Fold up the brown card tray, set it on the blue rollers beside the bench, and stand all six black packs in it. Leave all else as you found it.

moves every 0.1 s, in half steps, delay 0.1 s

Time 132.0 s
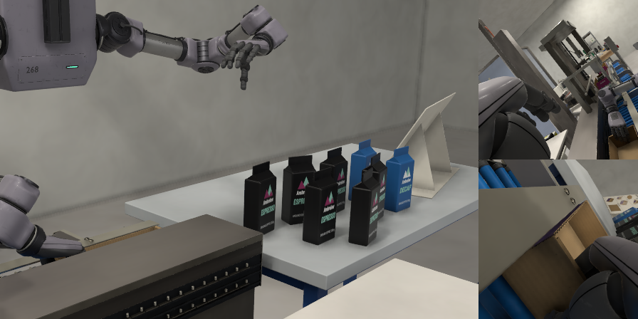C514 R416647565533594496554485583003t515537624i521555625m505554624r489554621l470554609e344594610 L499546689474582449538557573096t515512623i526394624m505394625r484394622l460398603e472542787

Rt503525490i499484493m500491495r500497499
Rt501509498i500494498m500497499r500499500
R500500500500500500500t500499500i500501500m500501500r500501500l500501500
hold
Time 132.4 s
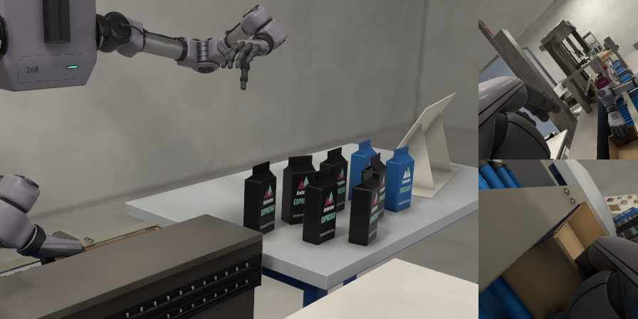C514 R416647565533594495554486583005t515535624i521556625m505555625r489554622l470554609e344595610 L499546689474582449538557573096t515512623i526394624m505394625r484394622l460398603e472542787

Rt500500499r500501500l500501500
Rt500500499i500501500m500501500r500501500l500502500
Rt500498500i500503500m500503500r500503500l499503500
Rt500494500i501507500m500508500r499509500l498509500
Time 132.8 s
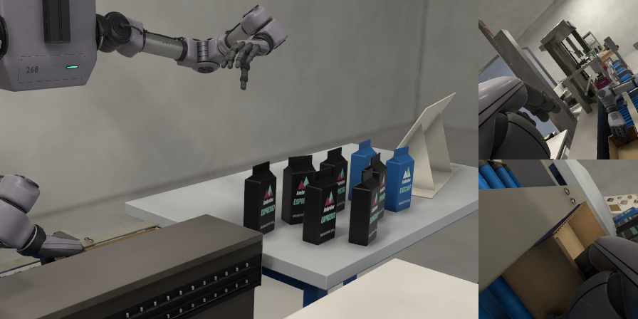C514 R416647565533594495554486583008t515534624i521558625m505556625r488555621l470556609e344595610 L499546689474582449538557573096t515512623i526394624m505394625r484394622l460398603e472542787

Rt500490500i501509500m500510500r499512500l498510500
Ri501508500m500509500l498511500
Rt500496500r499506500
hold
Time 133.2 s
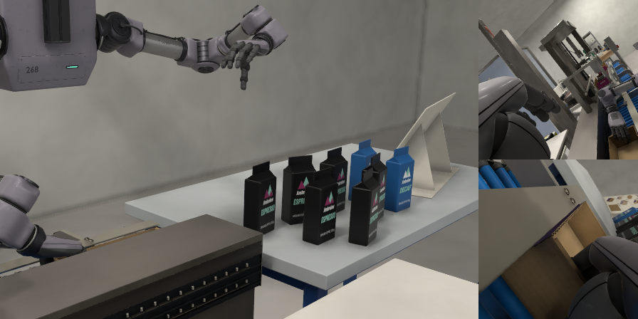C514 R416647565533594495554485583028t515525624i522568625m505567625r487567621l468568609e344595610 L499546689474582449538557573096t515512623i526394624m505394625r484394622l460398603e472542787

R500492500i500501500
R500458500
R500420500500502500500
R504400502502506500500
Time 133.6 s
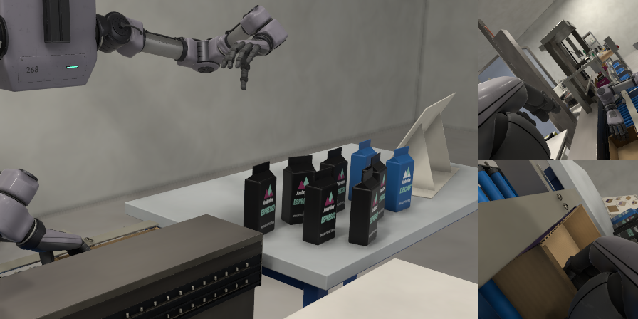C514 R417641565533594495554486583029t515524624i522569625m505569625r487569621l467570609e343595609 L499546689474582449538557573096t515512623i526394624m505394625r484394622l460398603e472543787

R506398506504510500500
R510400512506516500500
R514400516508522500500
R516402518510524500500
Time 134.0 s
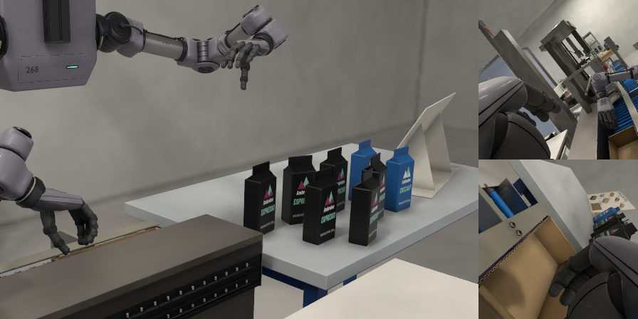C514 R418620567532595494562484577029t515524624i522569625m505569625r487569621l467570609e339594608 L499546689474582449538557573096t515512623i526394624m505394625r484394622l460398603e472542787

R518408518508524500500
R512440512506516500500
hold
R500498502
